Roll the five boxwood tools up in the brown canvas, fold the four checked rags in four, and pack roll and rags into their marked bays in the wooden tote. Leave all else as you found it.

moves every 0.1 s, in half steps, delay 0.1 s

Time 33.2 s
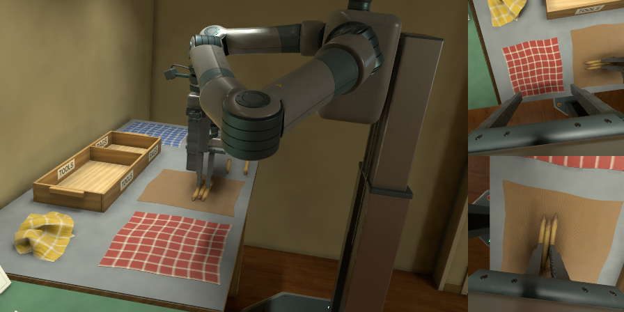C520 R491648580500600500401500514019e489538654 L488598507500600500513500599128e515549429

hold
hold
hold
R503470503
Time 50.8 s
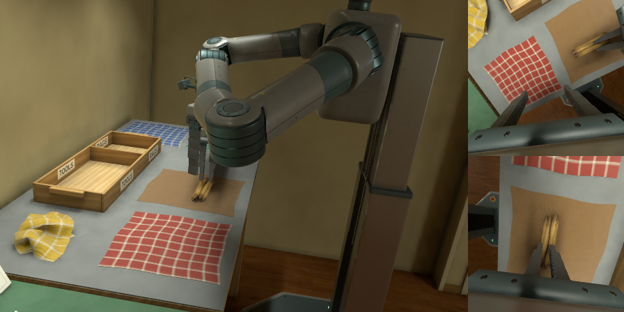C520 R492641579500600500401500514019e492548660 L492607517501600500545500589095e509556436

R504480504 L523546555500552503491
R506482503 L523546555500552500500
R507482504 L524546556500552500491
R510484507 L524544556500552500500
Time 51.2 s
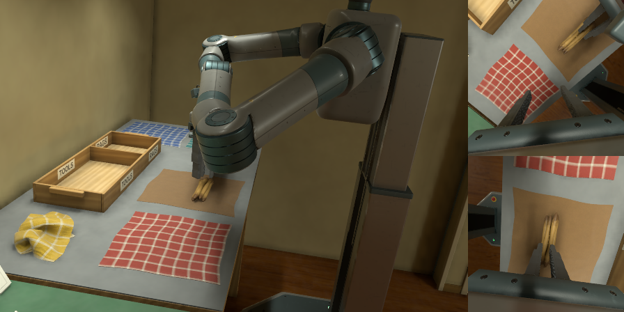C520 R493638579500600500401500514019e492546661 L495614525500600500568500574077e505562443

R514486511500500500503 L525546557500552500493
R529492519 L530548559500552500500
R542498529500500500503 L531550560500552500492
R553506537e511502532 L533552561501552501500
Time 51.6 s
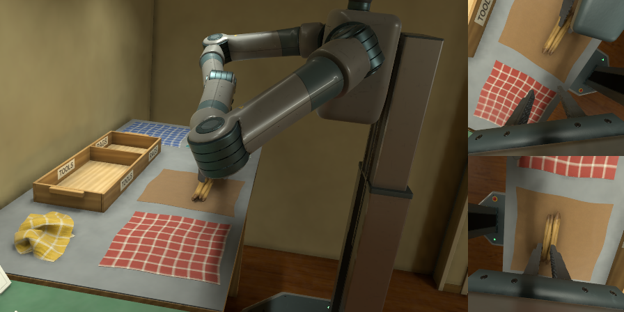C520 R495636581500600500401500514025e492545662 L499622534500600500587500550053e502568450

R562510542 L534552563501552501493
R565512542 L535552561501552501500
R568514545500500500505 L535552561500552500492
R566514544 L537552563500552500500
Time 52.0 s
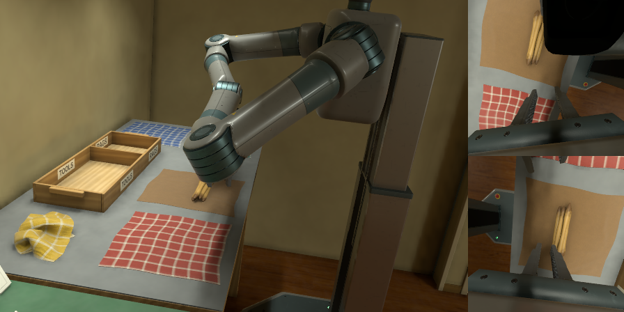C520 R504638587500600500401500514030e494546667 L504630543500600500597500525038e499574459

R566516544 L535554561500552500494
R562520542 L533554559501550501500
R555526535 L530556550501546501500
R540536527 L522558538500532500500
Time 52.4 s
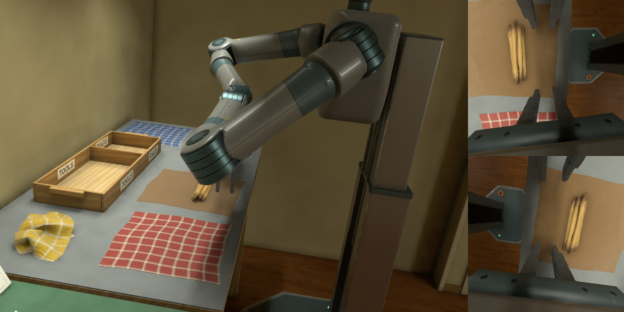C520 R513641593499600500401500514030e497549672 L508638552500600500600500498032e497580468

R527544518501500499503 L516558524500520500500
R516548510 L509554514
R507544504 L504548504
R504532501 L501532501
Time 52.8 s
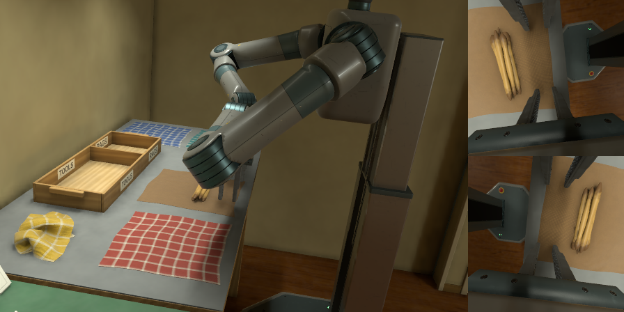C520 R517647596500600500401500514033e499554675 L511647556500600500599500486032e498584473

R503518500 L503518500
hold
hold
hold
